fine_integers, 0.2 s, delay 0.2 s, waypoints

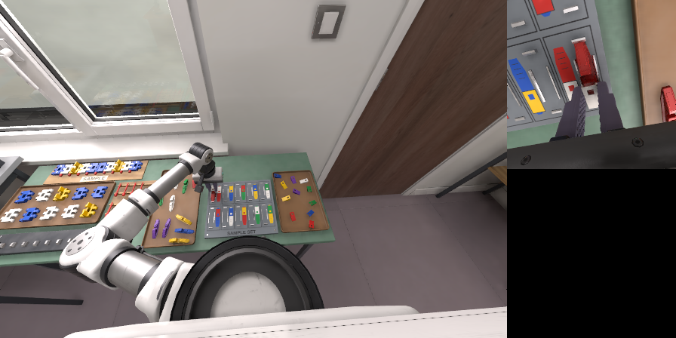R 672 147 36, 0 0 -100, 0 100 0, 16. Base. Camera 245 -5 720, 61 -4 -79, -6 -100 0
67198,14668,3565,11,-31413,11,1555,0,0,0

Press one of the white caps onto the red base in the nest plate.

67133,14679,1536,64,-31419,-229,0,-62,15,0
